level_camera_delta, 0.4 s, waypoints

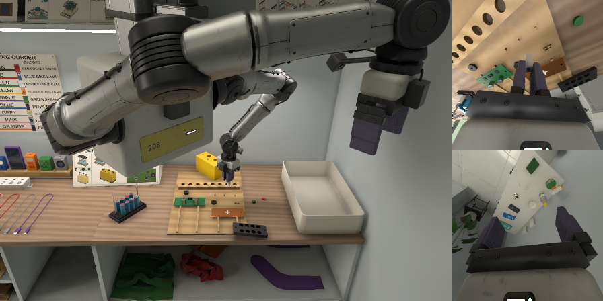R 246 220 482, 0 100 0, 69 0 72, 94. L 24 818 1278, 0 100 1, 74 0 -67, 12. Base. Camera 944, 1 47 88, 100 -2 0

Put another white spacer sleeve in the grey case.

R500500500 L357481455500496500488 B500500500
